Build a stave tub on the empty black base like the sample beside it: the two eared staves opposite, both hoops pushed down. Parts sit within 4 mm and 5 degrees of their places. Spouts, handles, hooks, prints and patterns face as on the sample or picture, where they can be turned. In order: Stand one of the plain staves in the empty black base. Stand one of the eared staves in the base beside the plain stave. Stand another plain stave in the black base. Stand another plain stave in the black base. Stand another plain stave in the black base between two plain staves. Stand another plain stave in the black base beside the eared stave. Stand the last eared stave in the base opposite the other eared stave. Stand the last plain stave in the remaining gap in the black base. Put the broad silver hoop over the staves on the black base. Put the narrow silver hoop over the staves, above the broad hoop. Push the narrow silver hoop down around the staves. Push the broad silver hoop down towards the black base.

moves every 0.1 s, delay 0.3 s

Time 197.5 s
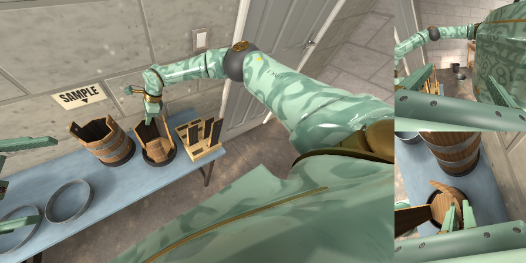C553 R440615347461591484462500592012e527541336 L438552266596507526524519405110e378571183 E470553

hold
R501499500
R501499500
R500495500
R500486500
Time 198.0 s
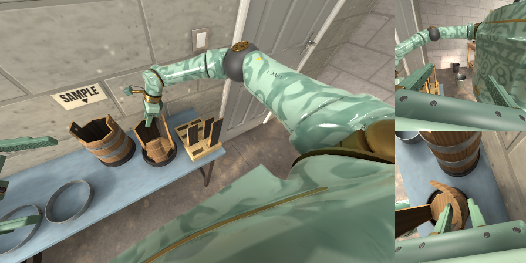C553 R440615347461591484462499592032e527541336 L438552266596507526524519405110e378571183 E470553

R502475500500499500500
R506464499500498500500
R513460499500498500500
R523461499500497500500
R532468498500497500500
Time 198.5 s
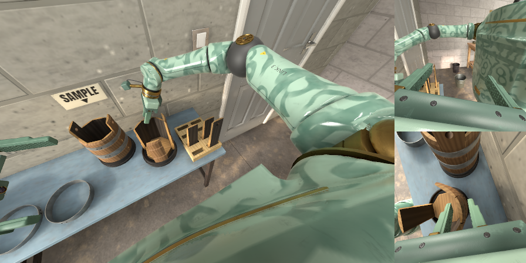C553 R441605347461591484461499592032e529535337 L438552266596507526524519405110e379571183 E470553

R540477497500497500500
R545488495499497499500
R549500493499497499500
R551510491499496500500
R550516490500496500500
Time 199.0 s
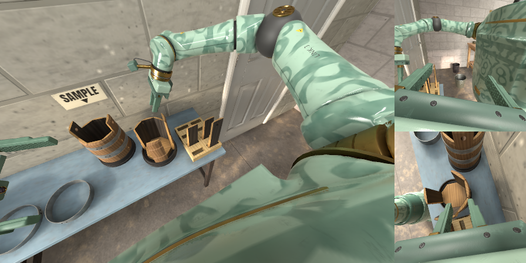C553 R458590346462591482456499590032e548526339 L437552266596507526524519405110e378571183 E470553

R547520489500497499500
R541523489499497499500
R533522490499497500500
R523519492e517506495
R514513494500499499500
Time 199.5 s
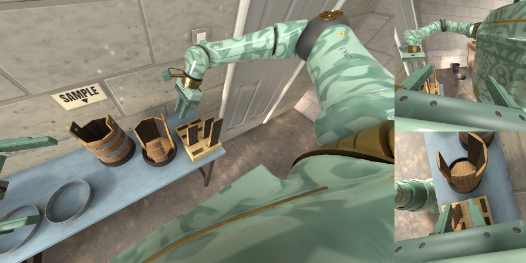C553 R483599341463591480451499587032e571529337 L437552266596507526524519405110e378571183 E470553

hold
R502501499
hold
hold
R500507499
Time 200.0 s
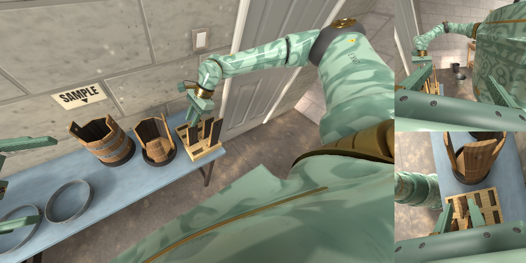C553 R490604339464591479449500586032e577531335 L438552266596507526524519405110e378571183 E470553

R499515498
R499521499
R500522500
R501519500
R500513500
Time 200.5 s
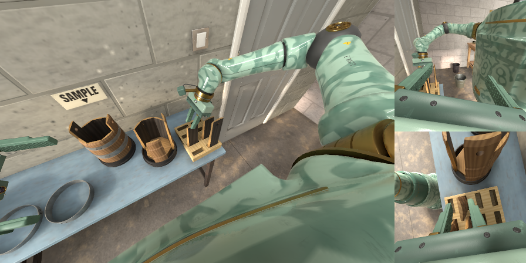C553 R490610338464591479449500586032e575533336 L438552266596507526524519405110e378571183 E470553

R500507499
hold
hold
R501499500500500500477
hold
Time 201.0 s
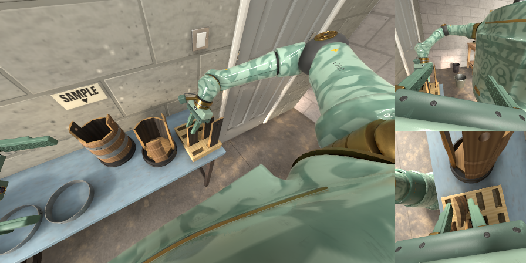C553 R490616338464591479449500586032e574536336 L438552266596507526524519405110e378571183 E470553

hold
hold
R500498499
R500489499500500500497
R500479500500500501505
R500477500500502501500
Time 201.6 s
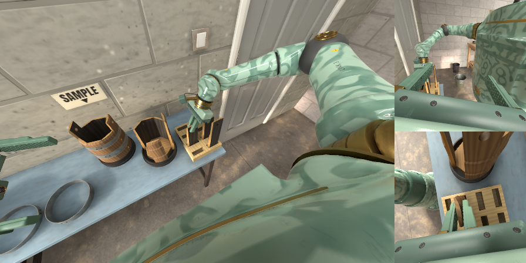C553 R490616338464591479449500586012e574536336 L438552266596507526524519405110e378571183 E470553

R500480499500504500500
R499485499500510499500
R498489500500516500500
R496491499500519500500e504493498
R496493497500519500500
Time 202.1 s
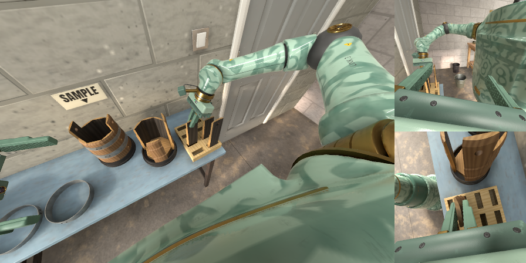C553 R490606338462591482456500590012e577532335 L438552266596507526524519405110e378571183 E470553

R495494496501519500500
R495495496501519500500
R494495496500520500500
R494496496500520500500
R494496496500519500500
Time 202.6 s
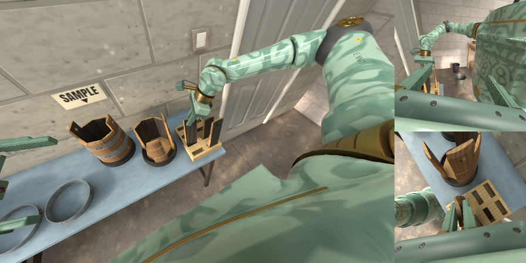C553 R488603337458591497490499599012e579529334 L438552266596507526524519405110e378571183 E470553

R494497496500519500500
R495497495500520500500
R495497495500520500500
R494498496500519501500
R494499496500519500500
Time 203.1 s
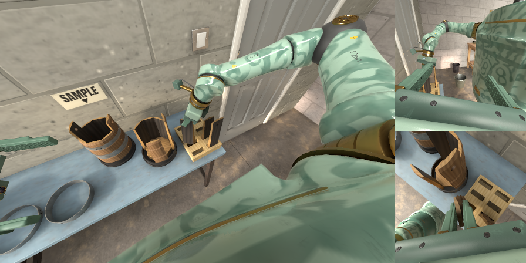C553 R484601335460591512526499597012e575529336 L438552266596507526524519405110e378571183 E470553

R494499495500519500500e482498505
R494499495500519500500e480496505
R494499496500520500500
R494500496500520500500
R494500496500519500500
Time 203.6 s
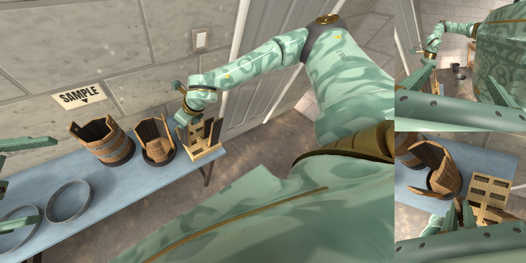C553 R481601332466591525558500581012e566529338 L438552266596507526524519405110e378571183 E470553

R494501496500519500500
R494501496500519500500
R494502496500519500500
R494503496500519500500
R495502497501519500500
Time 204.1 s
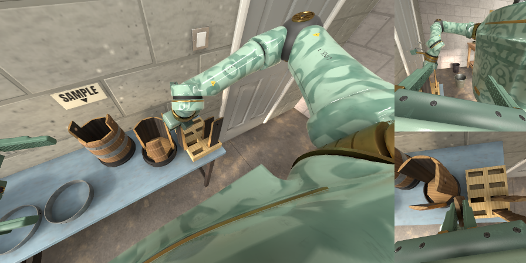C553 R478601331477591535583500555012e553529339 L438551266596507526524519405110e378571183 E470553

R495502497500519500500
R494503497500519500500
R494503497500519500500
R494502497500518501500
R494502497500519501500
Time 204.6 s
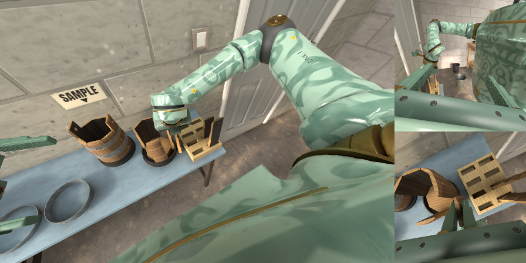C553 R474603329491591541598500522012e540531339 L438551266596507526524519405110e378571183 E470553

R494503497501519500500
R494503496500519500500
R494503496500518500500
R494503497500518500500
R495502498500518500500
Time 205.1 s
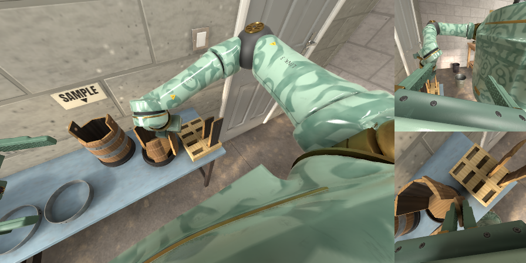C553 R471604328506591542599500486012e529533337 L438551266596507526524519405110e378571183 E470553

R497501498500511500500
R499500499
hold
R501499500500500500500
R500499500
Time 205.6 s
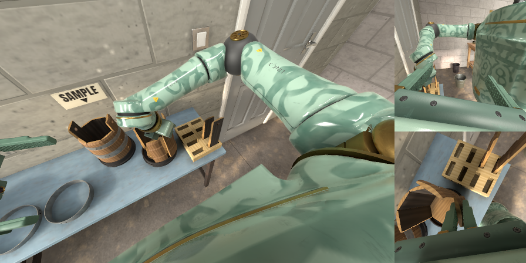C553 R469606327516591539593500463012e523536335 L438551266596507526524519405110e378571183 E470553

R498500501
R496501501
R495501501
R495501501500500501500
R495501501
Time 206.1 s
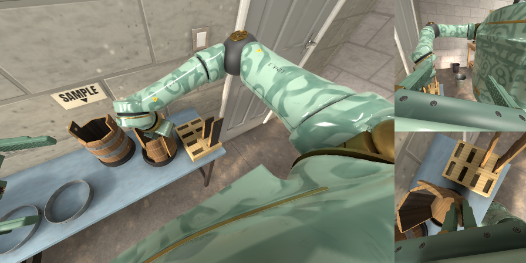C553 R468606327516591539593500463012e522536334 L438551266596507526524519405110e378571183 E470553

R495501502
R496501502
R496502501
R498504500e497499498
R499505500e497497498
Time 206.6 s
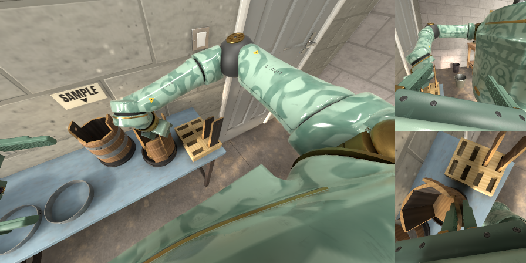C553 R465607328515591539593500463012e521537334 L438551266596507526524519405110e378571183 E470553

R500504500e498497499
R500505500e497499499
R499505500501500501500
R500504500
R500504500
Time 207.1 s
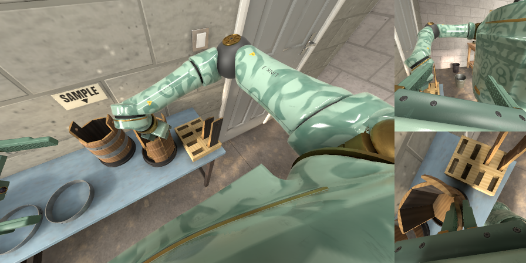C553 R465610328515591539593500463012e519537333 L438552266596507526524519405110e378571183 E470553

R500505500
R499505500
R499505500
R499505500
R500505500
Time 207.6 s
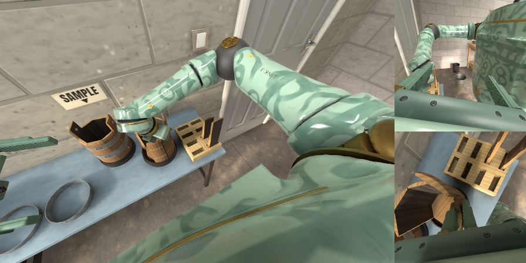C553 R465613328515591540593500463012e518538333 L438552266596507526524519405110e378571183 E470553

R500505500
R500499500500500500500
hold
hold
hold
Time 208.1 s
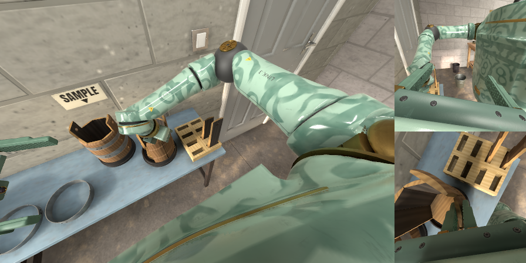C553 R464615329516591540593500463012e518540333 L437552266596507526524519405110e378571184 E470553

hold
R500500500500500501500
R500500500500500501520
hold
hold
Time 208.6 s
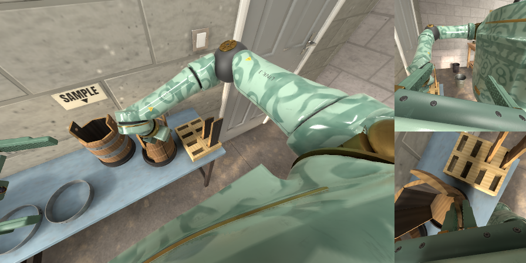C553 R465615329516591539593500463012e518540333 L438552266596507526524519405110e378571183 E470553

R500492500
R501482499
R505476496500502500500
R510476493499506500500
R519478488498510501500
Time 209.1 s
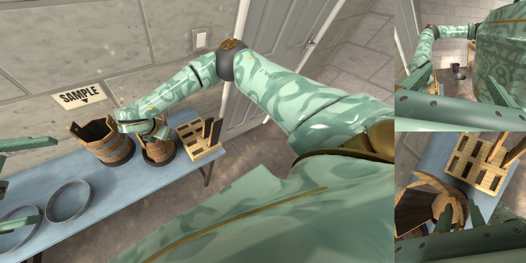C553 R465611328515591539593501463032e519537333 L438552266596507526524519405110e378571183 E470553

R528479484497512501500
R538480489497513501500
R545483498497514501500
R548486509497516501500
R549488519497517502500
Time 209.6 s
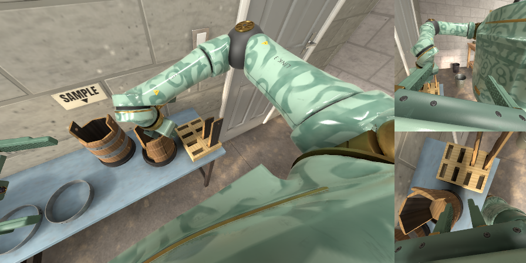C553 R476600323519592533585501448032e528531336 L438552266596507526524519405110e379571183 E470553

R550491523497517502500
R550493523497516502500
R548495521497516502500
R545498518498515502500
R536500514499512502500
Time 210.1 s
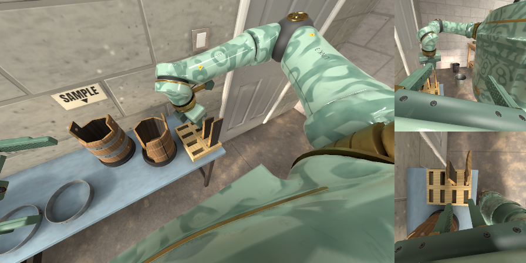C553 R502594332523595521566501425032e558529339 L437552266596507526524519405110e378571183 E470553

R527500509499508501500
R515500504499504500500
R506500502
hold
hold
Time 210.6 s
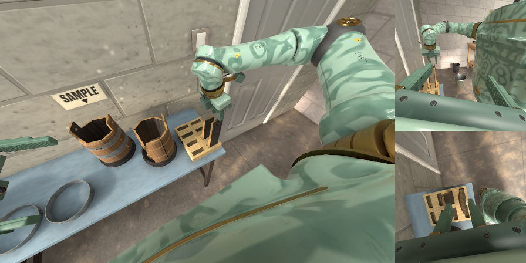C553 R519593339523596514551500414032e577530335 L437552266596507526524519405110e378571183 E470553

R499507499
R499515499
R499520499
R500522500501499500500
R500519500
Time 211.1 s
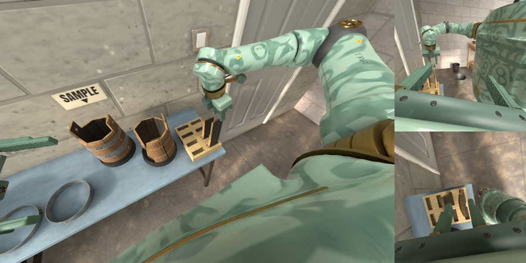C553 R519597339524596514551500414032e577532335 L438552266596507526524519405110e378571183 E470553

R500513499
R500507499
hold
hold
R501499500500500501477
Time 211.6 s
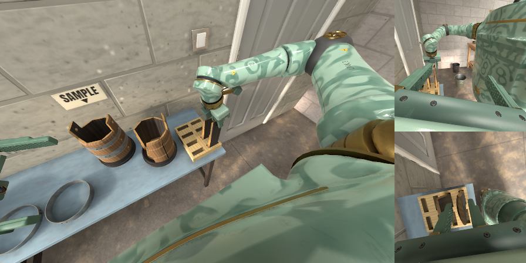C553 R519605339524596515552501414032e576537335 L438552266596507526524519405110e378571183 E470553

hold
R500500500500500500500
hold
R500498500
R501489500500500500497
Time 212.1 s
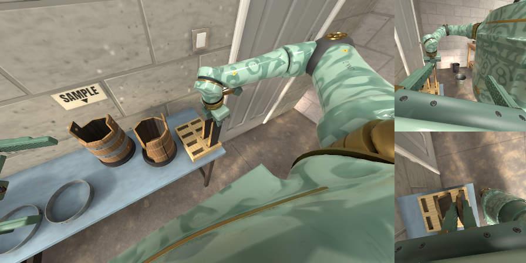C553 R519605339523596515552501414012e576537335 L438552266596507526524519405110e378571183 E470553

R500478499500500500505
R499473498500498500500
R496472496500496500500
R489475489500492500500
R479478481500488500500
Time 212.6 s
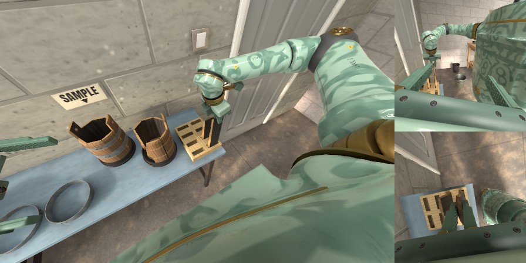C553 R519598339523596515553501415012e577533335 L438552266596507526524519405110e378571183 E470553

R470483473500485500500
R464486468500482500500
R460489465500481500500
R459492465500481500500
R457494467500481500500
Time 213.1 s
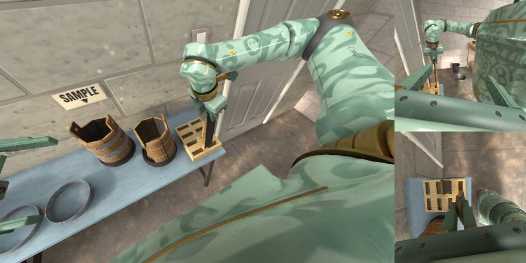C553 R506587327519596520571501430012e564527338 L438552266596507526524519405110e378571183 E470553

R455496469499481500500
R453498471499481500500
R451500473499480501500
R450502477500481501500
R448505480500481501500
